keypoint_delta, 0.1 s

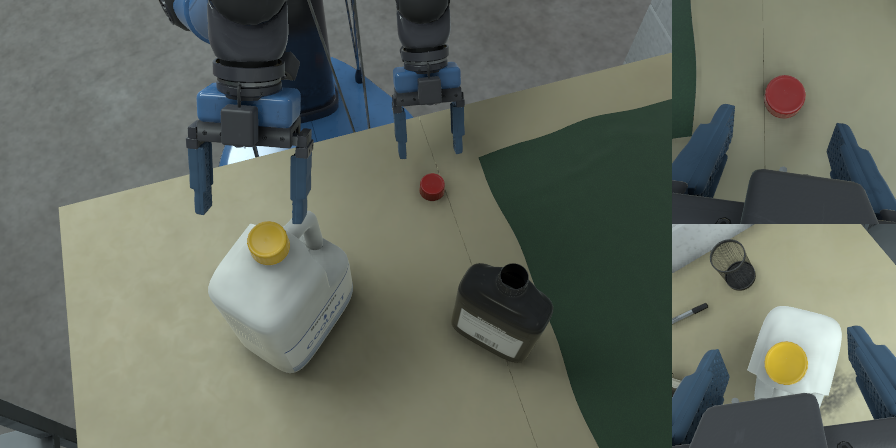R -143 663 342, -9 75 -65, -99 0 15, 94. L 70 947 577, 4 76 -65, -100 0 -6, 74. Camera 1006, -7 90 43, 100 8 0

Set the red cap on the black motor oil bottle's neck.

R500500500 L501503494499500502499500501
